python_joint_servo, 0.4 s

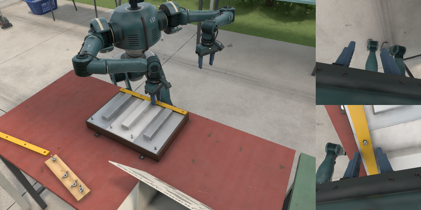R joints 94 31 -97 103 -87 85 40, 441 -98 75, 0 0 -100, 51 -86 0, 36. L joints 93 59 -81 120 96 -98 59, 387 235 144, 1 0 -100, -4 -100 0, 57. Torso joints 317. Base. Camera 1261 -474 842, -68 32 -66, 46 89 -5
right.servo_j([1.645, 0.550, -1.692, 1.794, -1.526, 1.475, 0.704])
right.gripper.move(0.036)
left.servo_j([1.619, 1.035, -1.421, 2.094, 1.682, -1.718, 1.033])
left.gripper.move(0.057)
torso.move(0.317)
base.move(0.000, 0.000, 0.000)

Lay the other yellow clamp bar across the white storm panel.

right.servo_j([1.721, 0.724, -1.638, 1.887, -1.455, 1.566, 0.616])
right.gripper.move(0.048)
